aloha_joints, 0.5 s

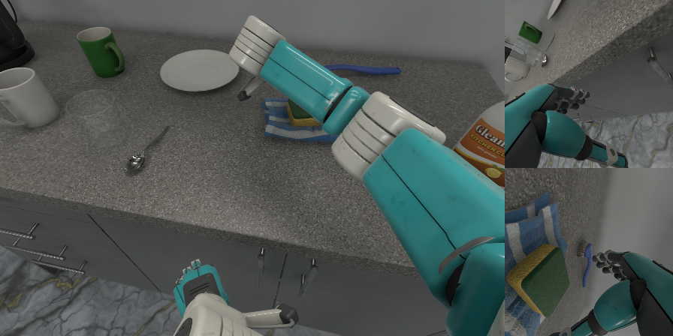R joints 71 29 -53 61 7 -94 25, 464 -292 1001, -25 -60 -76, 92 -39 1, 63, tips 10 -15 77, 14 77 78, 3 77 79, -8 77 77, -18 74 64. L joints 12 4 -66 134 -28 -116 51, 207 -25 916, 0 0 -100, -100 0 0, 63, tips 10 8 81, 14 -69 82, 3 -70 83, -8 -70 80, -19 -69 68. Torso joints 399. Camera 106 -33 1285, 58 -26 -77, -41 -91 0
[0.201, 0.063, -1.156, 2.344, -0.492, -2.016, 0.882, 1.00, 0.010, 0.008, 0.081, 0.014, -0.069, 0.082, 0.003, -0.070, 0.083, -0.008, -0.070, 0.080, -0.019, -0.069, 0.068, 1.241, 0.507, -0.924, 1.068, 0.125, -1.633, 0.430, 1.00, 0.010, -0.015, 0.077, 0.014, 0.077, 0.078, 0.003, 0.077, 0.079, -0.008, 0.077, 0.077, -0.018, 0.074, 0.064, 0.399]

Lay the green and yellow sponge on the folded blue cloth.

[0.202, 0.062, -1.155, 2.342, -0.491, -2.015, 0.882, 1.00, 0.010, 0.008, 0.081, 0.014, -0.069, 0.082, 0.003, -0.070, 0.083, -0.008, -0.070, 0.080, -0.019, -0.069, 0.068, 1.281, 0.553, -0.947, 1.322, 0.182, -1.871, 0.449, 0.99, 0.010, -0.015, 0.077, 0.014, 0.076, 0.078, 0.003, 0.077, 0.078, -0.008, 0.077, 0.077, -0.018, 0.075, 0.063, 0.399]
